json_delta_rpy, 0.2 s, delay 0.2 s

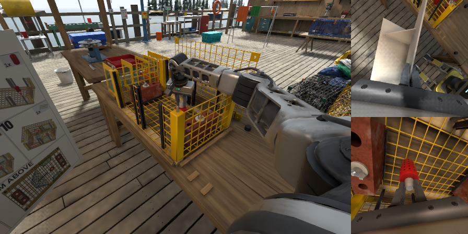R 567 -480 865, 13 -22 -97, 87 50 1, 23. L 359 130 1179, 19 -29 -94, -83 -56 0, 3. Base. Head -40 36. Camera 105 -54 1237, 62 -52 -59, -64 -77 0

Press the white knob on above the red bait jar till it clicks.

{"right": {"position": {"x": -1.4, "y": -0.1, "z": -3.0}, "grip": 0.00}, "left": {"grip": 0.00}}
